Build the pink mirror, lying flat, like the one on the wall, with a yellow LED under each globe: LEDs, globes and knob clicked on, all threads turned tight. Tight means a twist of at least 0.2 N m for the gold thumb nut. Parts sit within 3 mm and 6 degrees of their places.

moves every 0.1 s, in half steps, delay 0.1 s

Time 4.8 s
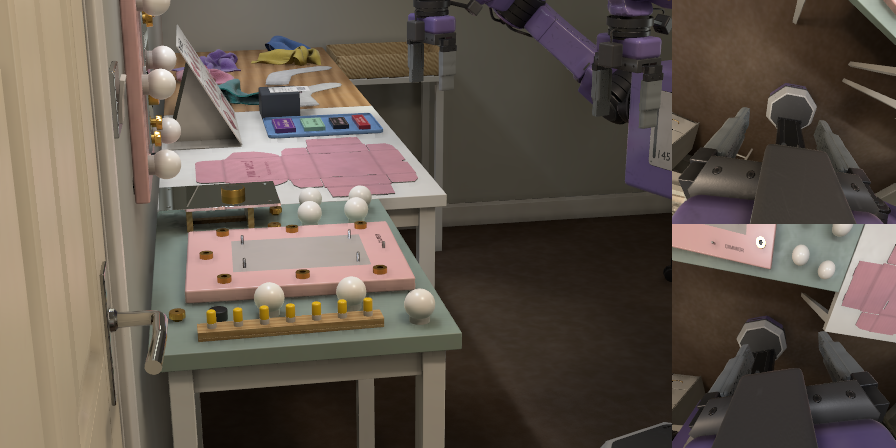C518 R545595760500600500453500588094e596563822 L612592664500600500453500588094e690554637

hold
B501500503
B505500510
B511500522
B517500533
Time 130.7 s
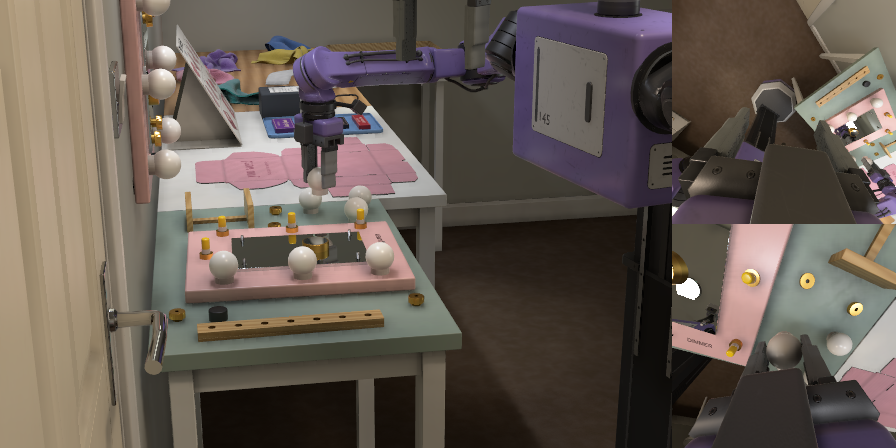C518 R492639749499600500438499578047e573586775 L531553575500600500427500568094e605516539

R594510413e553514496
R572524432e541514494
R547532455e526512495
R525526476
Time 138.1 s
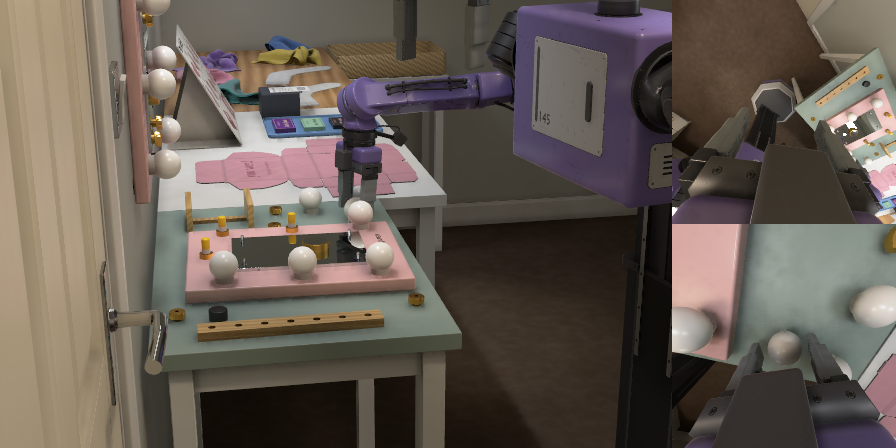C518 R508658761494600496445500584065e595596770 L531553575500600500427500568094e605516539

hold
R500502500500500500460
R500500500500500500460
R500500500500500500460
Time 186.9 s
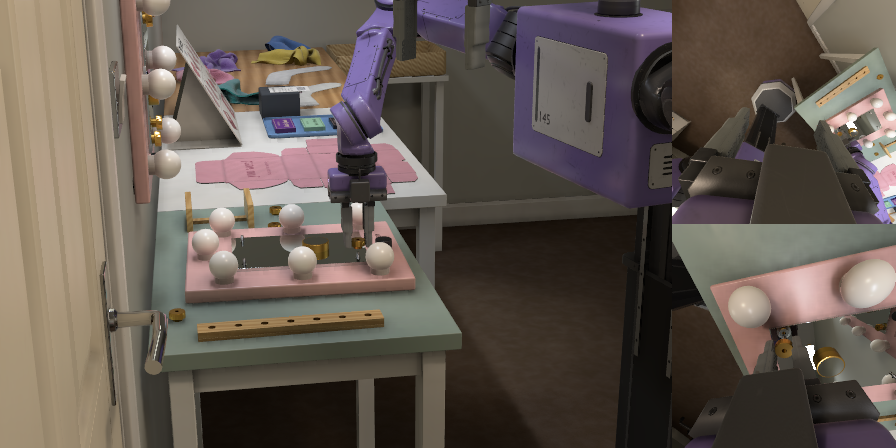C518 R508650687500600500401500490024e531558759 L531553575500600500427500568094e605516539

hold
hold
R501504498
R501508498
R501512498
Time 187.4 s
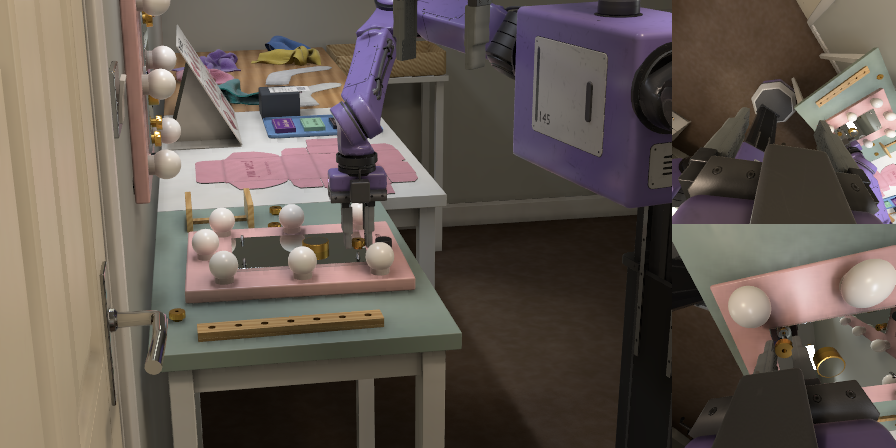C518 R508650687500600500401500490024e531558759 L531553575500600500427500568094e605516539

R500512500
R500514500
R500512500e497510497
R500512500
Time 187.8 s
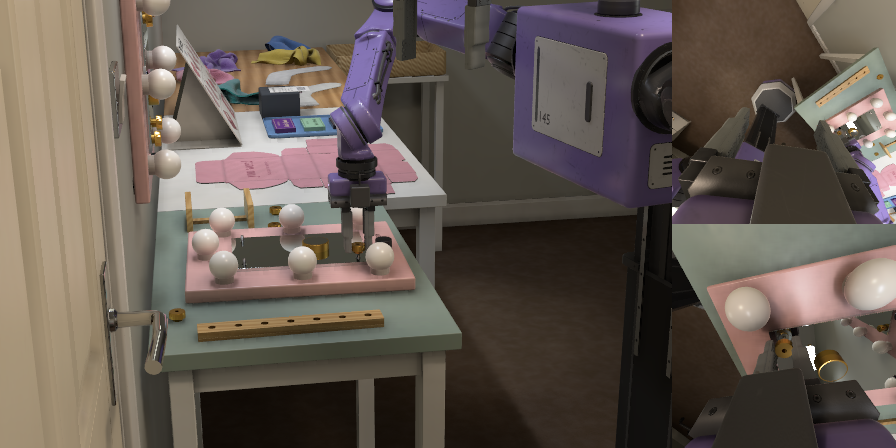C518 R508652687500600500401500490024e530558758 L531553575500600500427500568094e605516539

R500510500500508500500
R500506500500546500500
R500502500500590500500
R500502500500628500500e497494497
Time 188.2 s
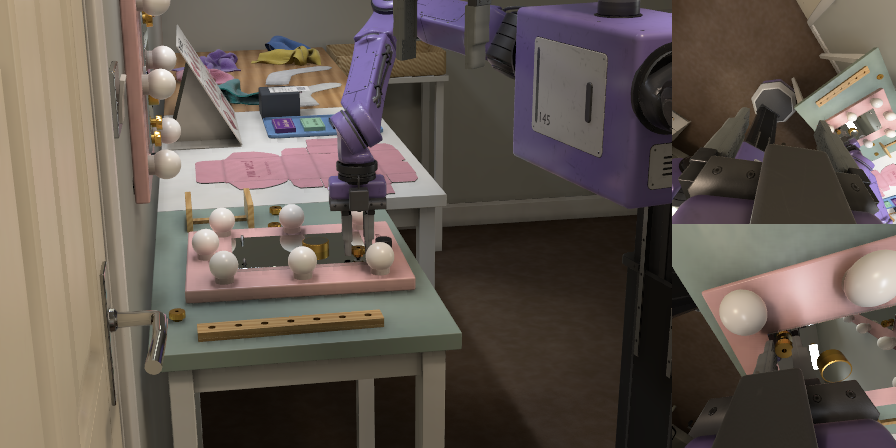C518 R508653687500600500400500508024e530559758 L531553575500600500427500568094e605516539

R500502500500646500500
R501502498500650500500
R501502498500652500500e495490495
R500502500500652500500
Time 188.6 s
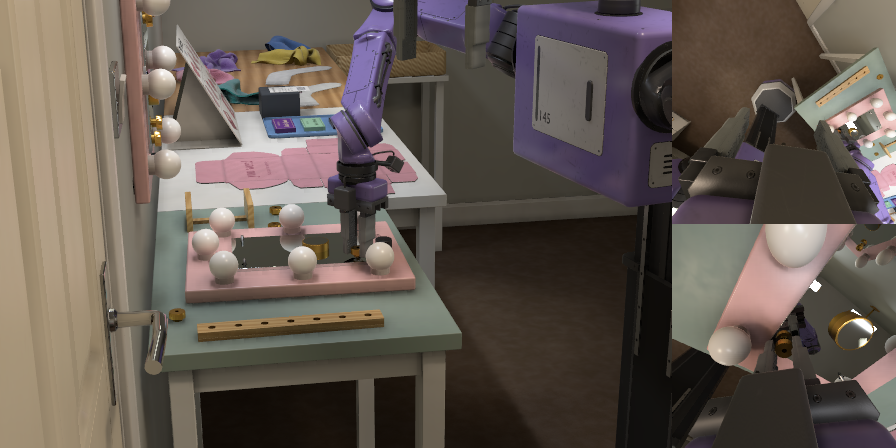C518 R508653687500600500436500577024e529557757 L531553575500600500427500568094e605516539

R500502500500654500500e497496495
R500502500500652500500
R500502500500652500500
R500502500500654500500e496492493
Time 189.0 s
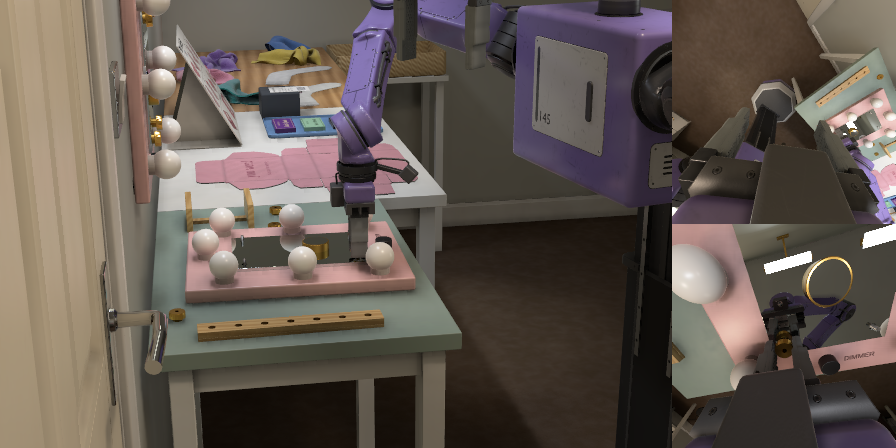C518 R508653687500600500502500600024e529556757 L531553575500600500427500568094e605516539

R500502500500654500500
R500502500500654500500
R500502500500646500500e496492493
R500502500500608500500
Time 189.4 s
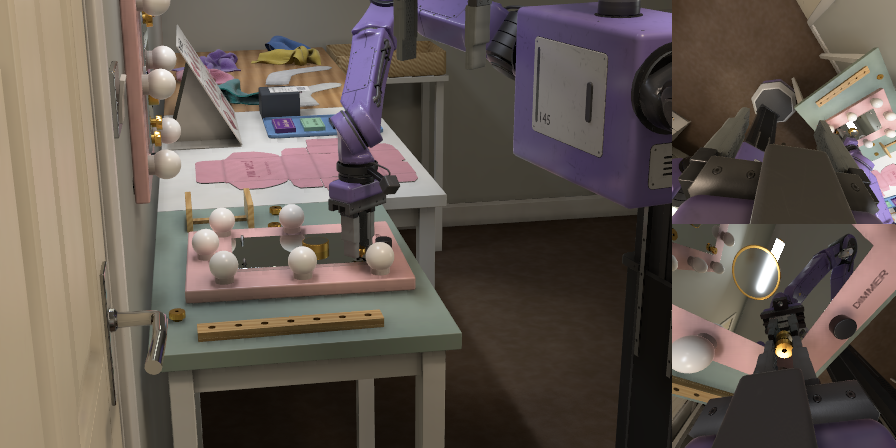C518 R508653687500600500581500558024e528554755 L531553575500600500427500568094e605516539

hold
hold
hold
hold
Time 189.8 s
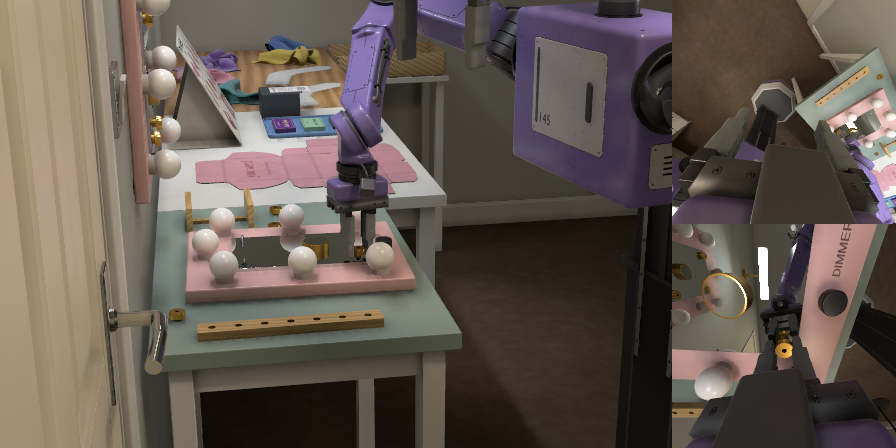C518 R508653687500600500594500534024e528554755 L531553575500600500427500568094e605516539

hold
R499502502500454500511
R499502502500406500500
R499502502500368500500e504512507
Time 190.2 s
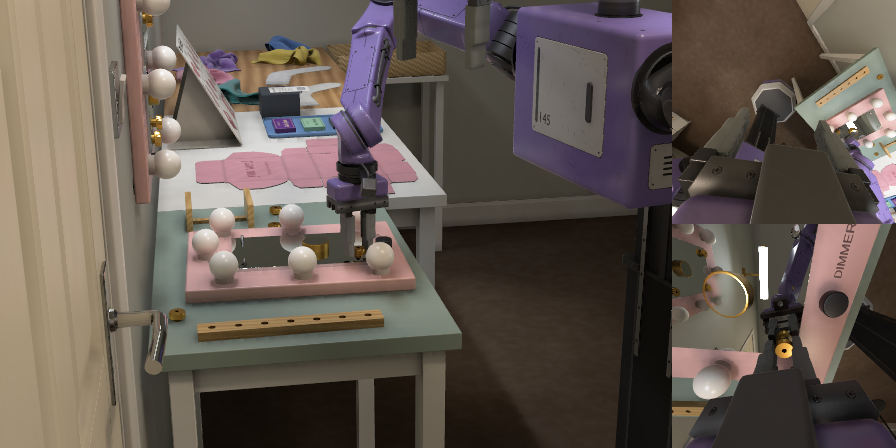C518 R508653687500600500590500543035e528554755 L531553575500600500427500568094e605516539

R500500500500352500500
R500500500500348500500
R500500500500346500500e503512505
R500500500500346500500
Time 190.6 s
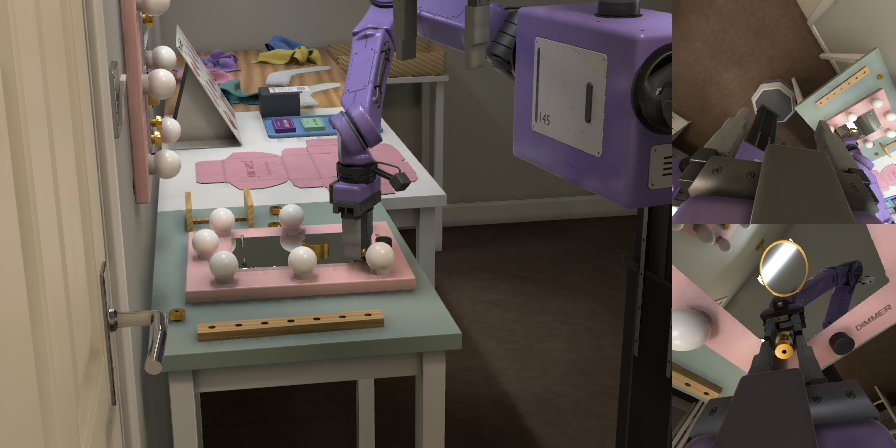C518 R508654687500600500524500597035e529556756 L531553575500600500427500568094e605516539

R500500500500346500500
R500500500500346500500e504512507
R502500501500346500500
R500500500500346500500
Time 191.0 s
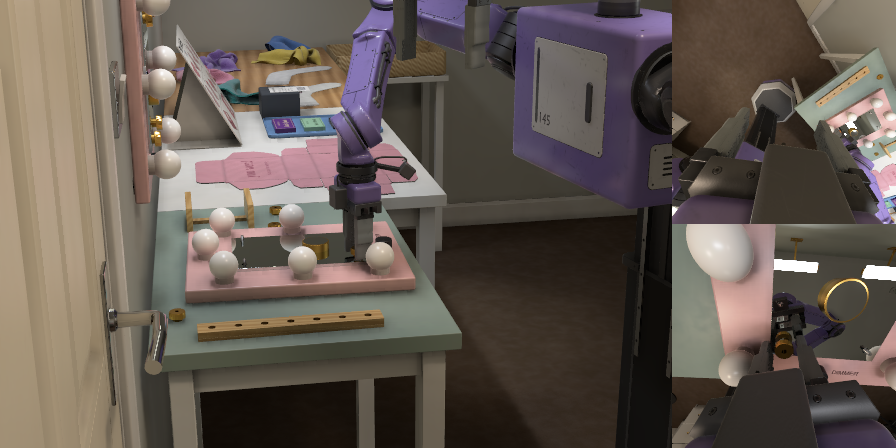C518 R508654687500600500453500588035e529557757 L531553575500600500427500568094e605516539

R500498500500346500500e503508505
R500498500500346500500
R500500500500346500500
R500500500500346500500e503508505
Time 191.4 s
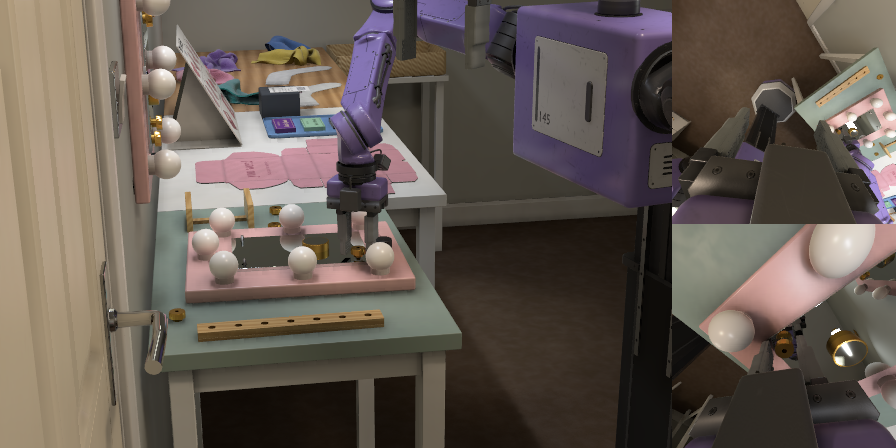C518 R508653687500600500401500514035e530558758 L531553575500600500427500568094e605516539

R500500500500346500500
R500500500500346500500
R500500500500346500500e503508505
R500500500499344502500
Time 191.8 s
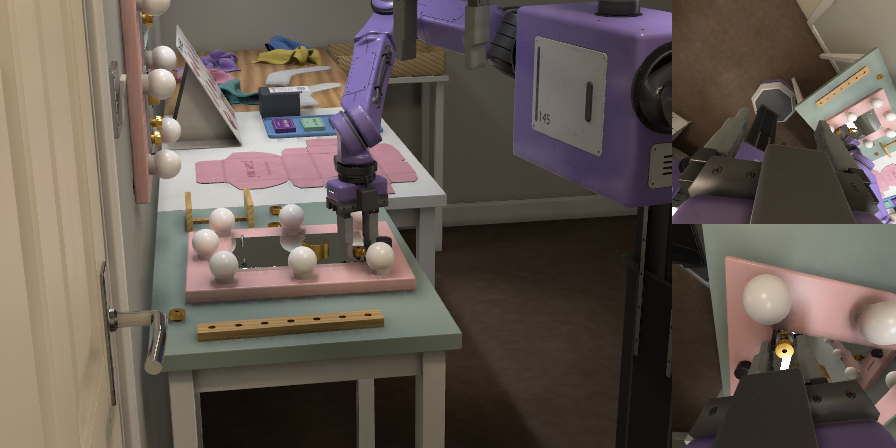C518 R508653687500600500417500445035e530559758 L531553575500600500427500568094e605516539

R500500500499344502500
R500498500500346500500
R500498500500346500500e503510503
R500498500500346500500
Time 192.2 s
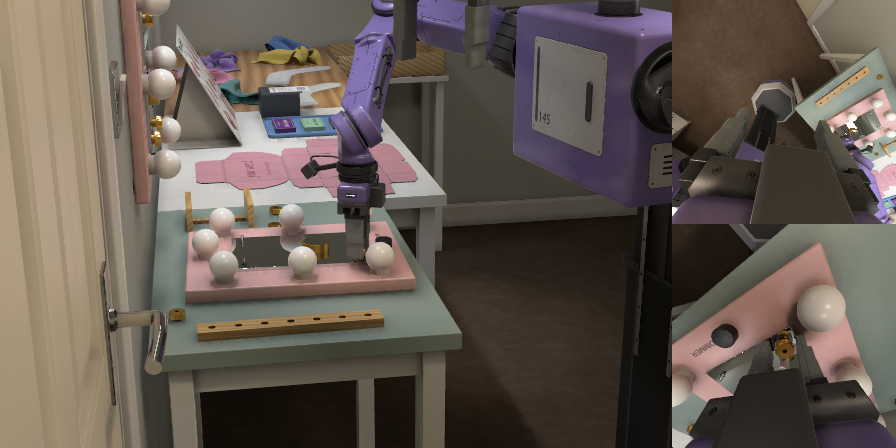C518 R508653687500600500496500400035e530560759 L531553575500600500427500568094e605516539

R500500500500360500500
R500500500500438500500
R500500500500528500465
R501500498500602500500e499496502
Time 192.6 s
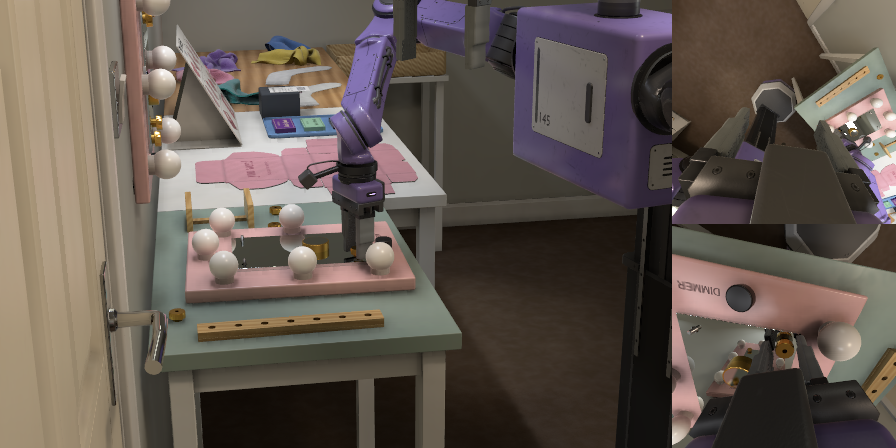C518 R508653687500600500541500409034e530561759 L531553575500600500427500568094e605517539

R501500498500638500500
R500500500500650500500
R500500500500654500500
R500500500500654500500e500496500
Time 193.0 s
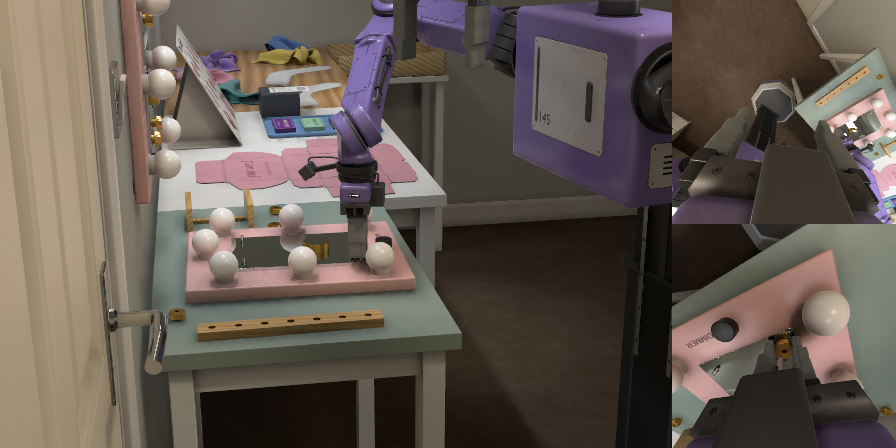C518 R508653687500600500467500406024e530560758 L531553575500600500427500568094e605516539

R500500500500654500500
R500500500500654500500
R500500500500654500500e499498498
R500500500500654500500
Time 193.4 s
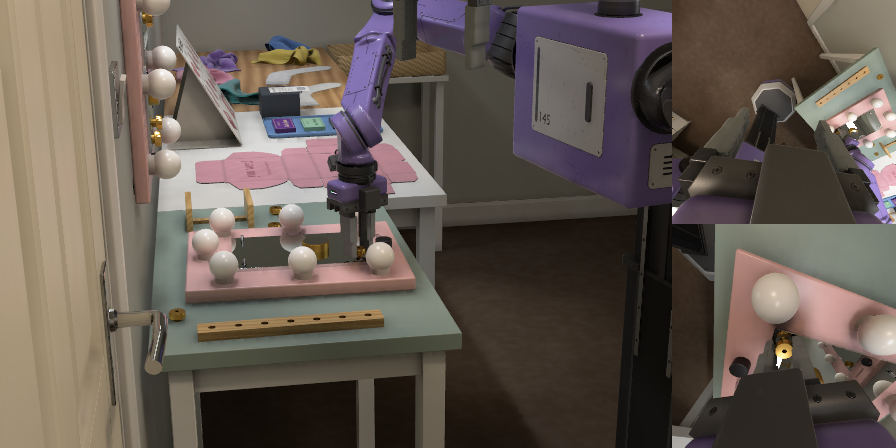C518 R508653687500600500413500452024e530560758 L531553575500600500427500568094e605516539

R500500500500656500500
R500500500500654500500
R500500500500654500500e497494495
R500500500500654500500
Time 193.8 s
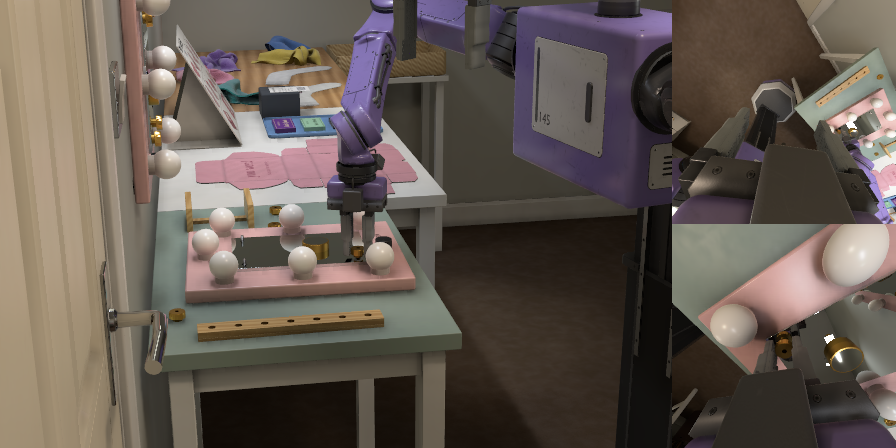C518 R508653687500600500409500542024e529558757 L531553575500600500427500568094e605516539

R500500500500654500500
R500500500500656500500e497490497
R500500500500656500500
R500500500500654500500e499496498
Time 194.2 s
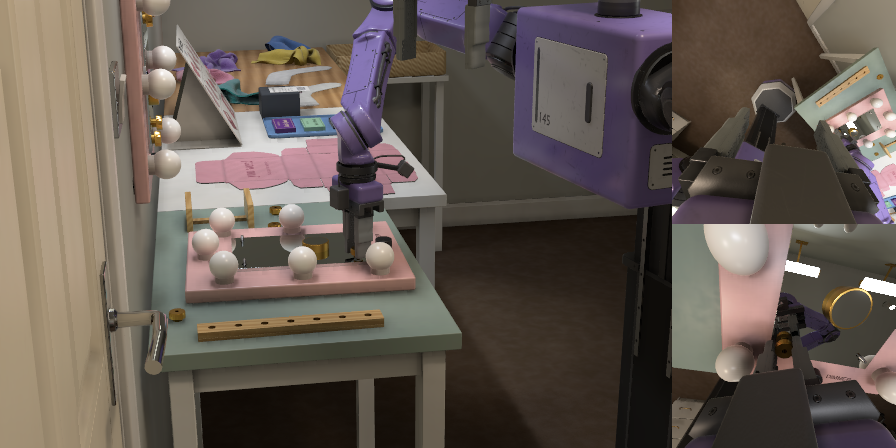C518 R508653687500600500471500596024e529557757 L531553575500600500427500568094e605516539

R500500500500654500500
R500500500500654500500
R500500500500654500500e496490493
R500500500500654500500
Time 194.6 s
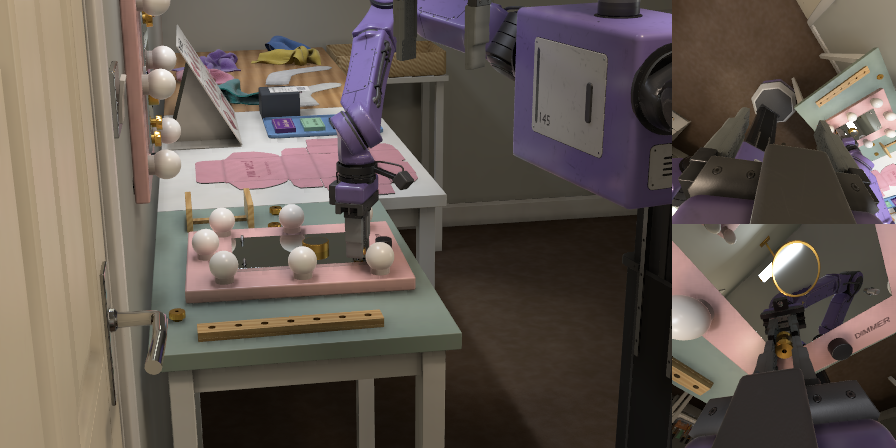C518 R508654687500600500542500591024e529556756 L531553575500600500427500568094e605517539

R500500500500648500500e497494495
R500500500500608500500
R500500500500564500500
hold
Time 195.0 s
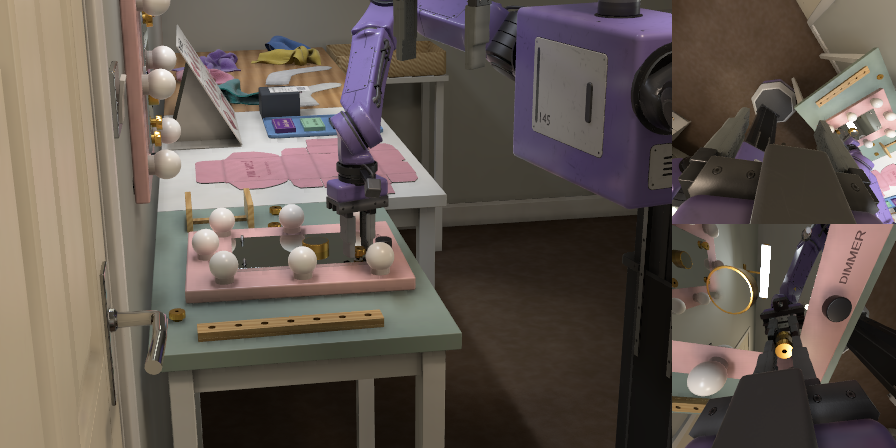C518 R508654687500600500593500537024e528554755 L531553575500600500427500568094e605516539

hold
hold
hold
R500500500500454500511
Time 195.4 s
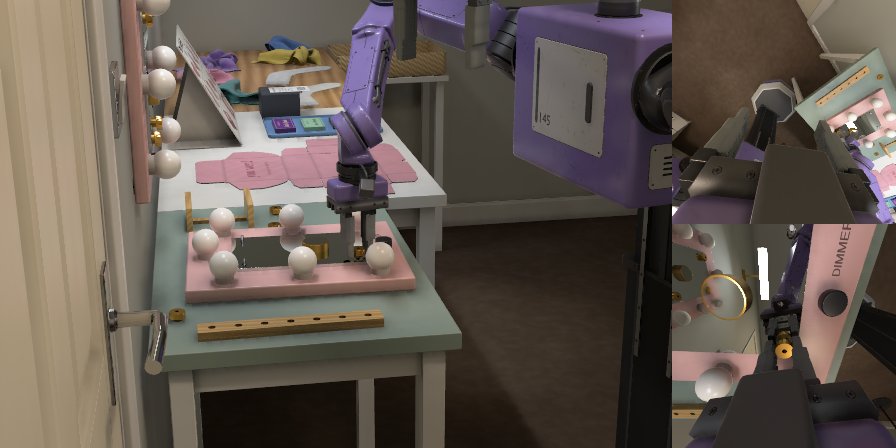C518 R508654687500600500594500534024e528554755 L531553575500600500427500568094e605516539

R500500500500406500500
R500500500500368500500e503510505
R502500501500352500500
R502500501500348500500
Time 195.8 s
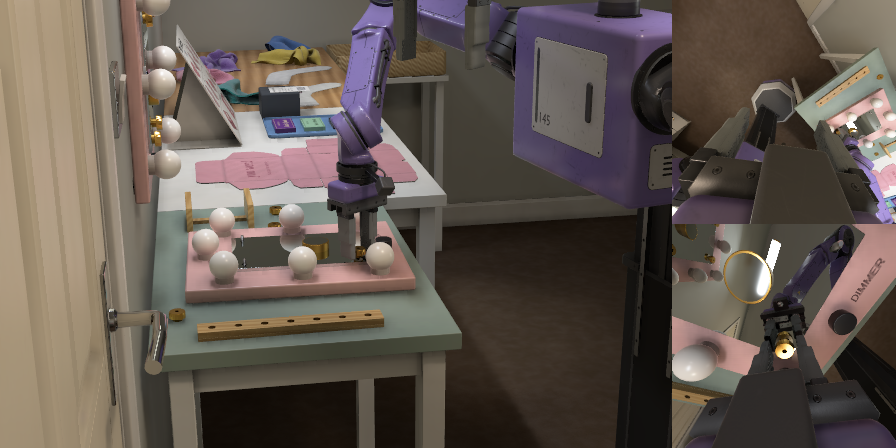C518 R508654687500600500561500579035e529555756 L531553575500600500427500568094e605516539

R500500500500346500500e503512505
R500500500500346500500
R500500500500346500500e504512507
R500500500500346500500
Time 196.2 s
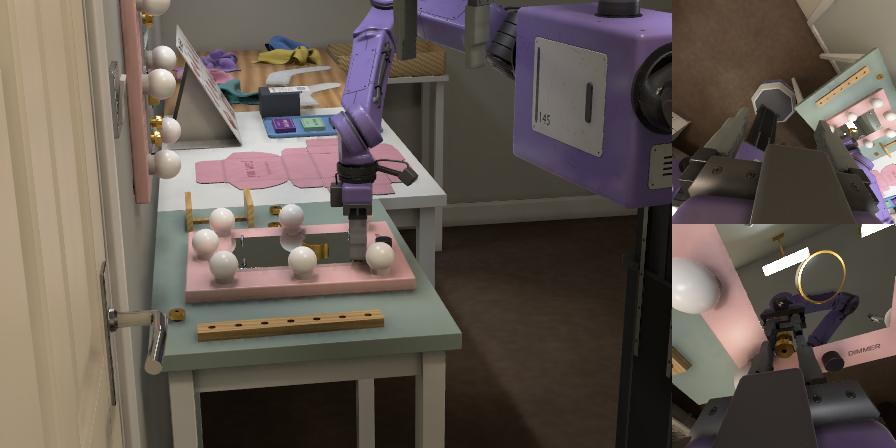C518 R508654687500600500482500598035e529557757 L531553575500600500427500568094e605516539

R500500500500346500500e503512505
R500500500500346500500
R500500500500346500500
R500500500500346500500e501510502
